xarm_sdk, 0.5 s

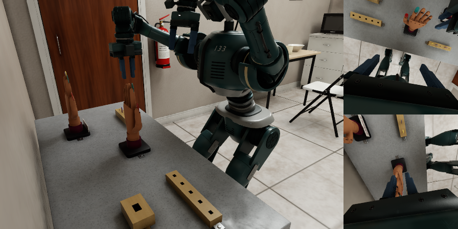R 436 -93 288, 1 2 -100, -100 -2 -1, 24. L 270 19 384, 19 1 -98, 5 -100 0, 109. Base. Camera 740 773 510, -45 -80 -40, -87 50 -3
right.set_servo_cartesian([436.5, -92.9, 287.5, -179.5, 1.0, -89.0])
right.set_gripper_position(187)
left.set_servo_cartesian([269.8, 19.1, 383.7, -179.9, -11.0, 2.9])
left.set_gripper_position(846)
base.move(0.0, 0.0, 0.0)

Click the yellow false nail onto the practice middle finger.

right.set_servo_cartesian([413.0, -171.4, 206.8, -179.8, 0.8, -88.9])
left.set_servo_cartesian([269.9, 19.0, 383.8, -179.9, -11.0, 2.9])
base.move(0.0, 0.1, 0.0)
